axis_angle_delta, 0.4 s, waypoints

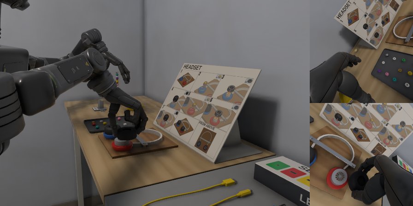R 478 -161 84, 0 0 -100, 97 26 0, 50, tips 15 13 124, 24 77 125, 6 79 125, -10 41 58, -22 41 53. L 435 275 181, 0 -1 -100, -96 27 0, 96, tips 15 12 123, 21 -106 124, 4 -106 125, -13 -107 122, -28 -104 102. Base. Camera 461 -853 315, 14 97 -21, 99 -14 0

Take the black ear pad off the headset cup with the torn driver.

right position: 1.6 -5.4 -5.2; rotation: -0.01 0.00 -1.00 22.8; gripper: 3.6; thumb: 0.4 4.9 -1.7; index: -0.3 -2.5 -0.6; middle: 0.0 -2.6 -0.8; ring: -0.1 0.1 -0.2; little: 0.0 0.1 -0.1
left position: 0.0 -0.1 0.0
base: 0.0 0.0 0.0
